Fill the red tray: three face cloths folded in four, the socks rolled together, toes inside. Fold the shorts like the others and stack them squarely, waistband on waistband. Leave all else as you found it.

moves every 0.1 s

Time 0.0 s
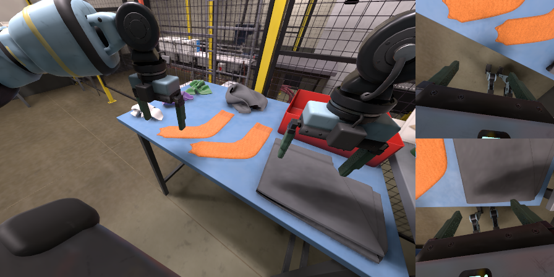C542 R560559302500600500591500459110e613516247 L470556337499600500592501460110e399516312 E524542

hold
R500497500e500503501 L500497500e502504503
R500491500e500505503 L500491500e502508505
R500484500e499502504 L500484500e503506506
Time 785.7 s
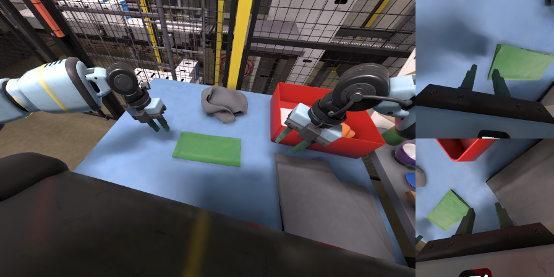C555 R565591314483599504580516442046e627522257 L458603340524597496596476485036e381544299 E514554

hold
hold
hold
L509508497500499501500
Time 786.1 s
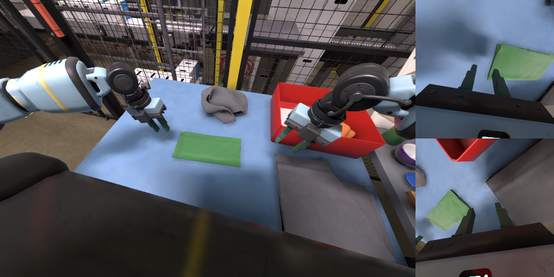C555 R565591314483599504580516442046e627522257 L458603340524597497596476485036e381544299 E514554

L518515493500499502500
L521518491501499503500e516503513
R500500500 L521517492501499503500
L521517492500500503500
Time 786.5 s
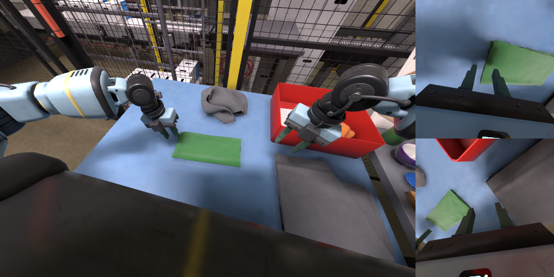C555 R565591314483599504580516442046e627522257 L468611336519598497597481486036e387546305 E514554

L519518492500500503500
L512515495
L504514498
L500514500
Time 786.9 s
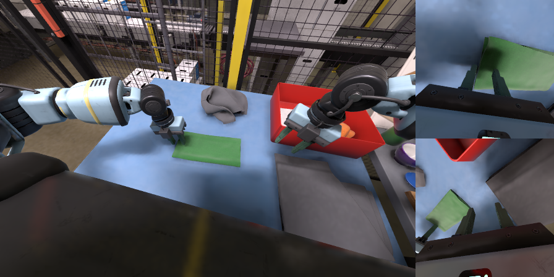C555 R565591314483599504580516442046e627522257 L472618334517599498598483486036e392549308 E514554

L500513500
L500508500
L500502500500500500494
L501500501
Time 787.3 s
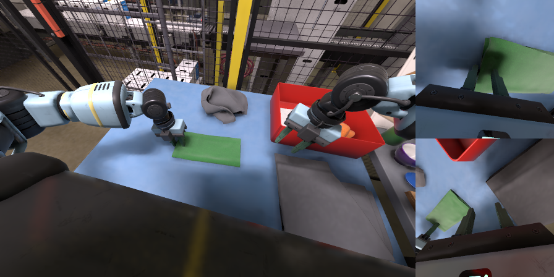C555 R565591314483599504580516442046e627522257 L472621334517598498598483486030e393551308 E514554

L502500500500500500492
L502500500
L502501500500500500490
L503501500500500500490
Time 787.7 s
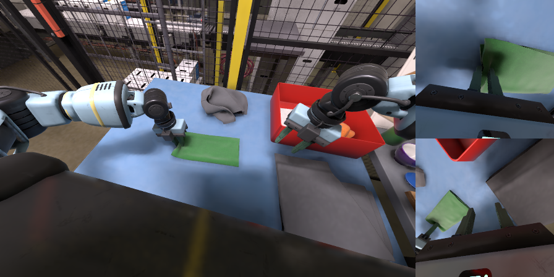C555 R565591314483599504580516442046e627522257 L473621334517598498598483486014e394551308 E514554

L502501499500500500493
L502501499500500500493
L502501500500500500494
L503501500500500500494
